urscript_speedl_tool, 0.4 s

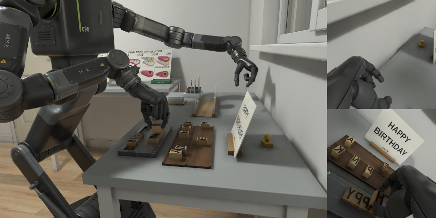R -29 229 698, 6 100 -2, 96 -6 -26, 13, tips 15 26 124, 15 66 125, 7 43 65, -10 41 58, -21 41 53. L 335 161 1003, -35 86 -37, -72 0 69, 19, tips 15 -23 124, 15 -70 125, 6 -44 75, -10 -40 66, -21 -39 60. Base. Camera 292, -1 25 97, 100 4 0

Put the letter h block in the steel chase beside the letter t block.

speedl(in_tool([0.064, -0.147, 0.021, -0.09, 0.00, -0.06]), a=5) # right
rq_move(255) # right
set_thumb([0.000, 0.000, 0.000]) # right
set_index([0.000, 0.000, 0.000]) # right
set_middle([0.000, 0.003, -0.004]) # right
set_ring([-0.002, 0.002, -0.004]) # right
set_little([0.000, 0.001, -0.003]) # right
speedl(in_tool([0.000, 0.001, 0.000, 0.00, 0.00, 0.00]), a=5) # left
rq_move(205) # left
set_thumb([0.000, 0.000, 0.000]) # left
set_index([0.000, 0.000, 0.000]) # left
set_middle([0.000, 0.000, 0.000]) # left
set_ring([0.000, 0.000, 0.000]) # left
set_little([0.000, 0.000, 0.000]) # left
set_base([0.000, 0.000, 0.000])
